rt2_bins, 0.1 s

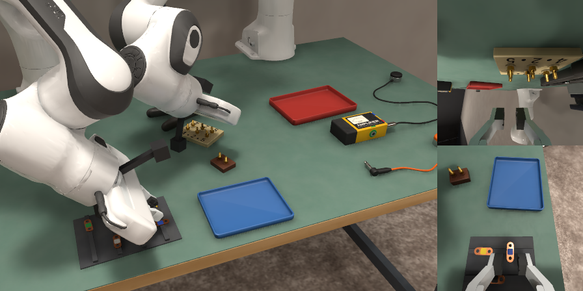R 602 -317 49, 12 66 -75, 99 -17 1, 19. L 406 -92 76, -31 69 -65, -91 -41 0, 15. Camera 1119 -486 529, -72 42 -56, 52 85 -2

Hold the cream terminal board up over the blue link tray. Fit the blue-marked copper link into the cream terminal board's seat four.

0 128 129 128 128 128 128 195 128 128 128 128 128 128 208
